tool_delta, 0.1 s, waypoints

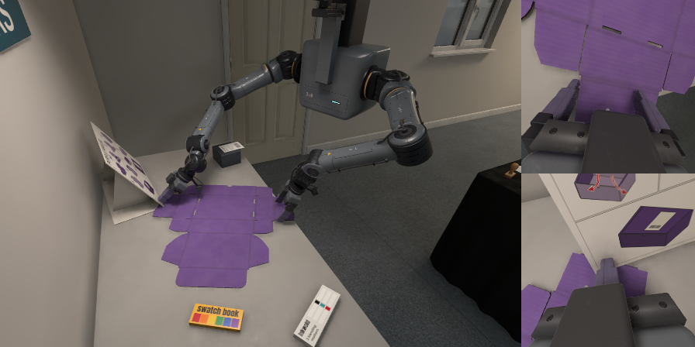R -397 731 913, -69 67 -29, -39 -1 92, 0. L 89 737 862, -41 90 10, -1 -12 99, 94. Base. Camera 760, 1 55 84, 100 -2 0

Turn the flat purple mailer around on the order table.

R503497505502500499500 L497510501497499500500 B500500500
